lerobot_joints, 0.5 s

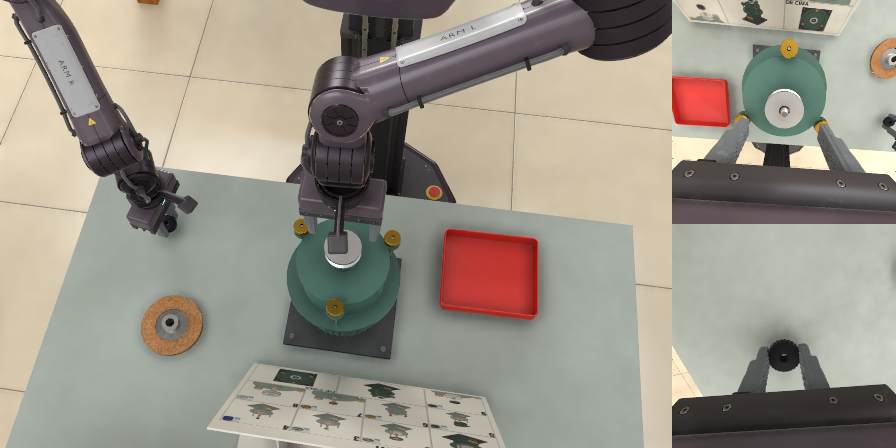R joints 71 61 -125 92 -39 -10 -142, 360 -365 29, 0 1 -100, 99 -16 0, 33. L joints 114 10 -116 98 -65 21 -3, 453 6 326, 0 0 -100, 1 -100 0, 79. Torso joints 856. Base. Camera 842 75 1178, -42 -8 -90, -16 99 -2
{"right_j1.pos": 71.4, "right_j2.pos": 61.4, "right_j3.pos": -124.9, "right_j4.pos": 92.1, "right_j5.pos": -38.6, "right_j6.pos": -10.3, "right_j7.pos": -142.3, "right_grip.pos": 30, "left_j1.pos": 114.0, "left_j2.pos": 10.4, "left_j3.pos": -116.2, "left_j4.pos": 97.7, "left_j5.pos": -65.4, "left_j6.pos": 20.6, "left_j7.pos": -3.2, "left_grip.pos": 72, "t1.pos": 855.8, "forward.pos": 0.0, "left.pos": 0.0, "turn_left.pos": 0.0}

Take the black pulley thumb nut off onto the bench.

{"right_j1.pos": 69.1, "right_j2.pos": 59.4, "right_j3.pos": -124.9, "right_j4.pos": 89.5, "right_j5.pos": -36.5, "right_j6.pos": -10.3, "right_j7.pos": -141.9, "right_grip.pos": 44, "left_j1.pos": 106.3, "left_j2.pos": 8.4, "left_j3.pos": -120.2, "left_j4.pos": 94.6, "left_j5.pos": -61.0, "left_j6.pos": 13.7, "left_j7.pos": -3.6, "left_grip.pos": 41, "t1.pos": 855.9, "forward.pos": -0.1, "left.pos": -0.1, "turn_left.pos": 0.0}
